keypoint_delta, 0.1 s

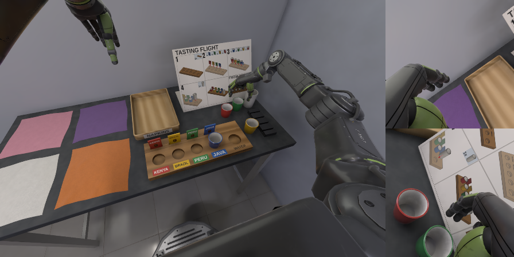R 236 464 599, 0 100 -1, -89 0 46, 74, tips 15 2 124, 24 91 125, 7 92 125, -10 40 66, -22 39 59. L -225 180 442, 0 100 0, 31 0 -95, 96, tips 15 12 123, 21 -106 124, 4 -106 125, -13 -107 122, -28 -104 102. Base. Head -18 50. Camera 553, 0 77 64, 100 0 0

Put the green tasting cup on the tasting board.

R502508501504499498496499502t500500500i500500500m500500500r500500500l500500500 L500500500 B500500500
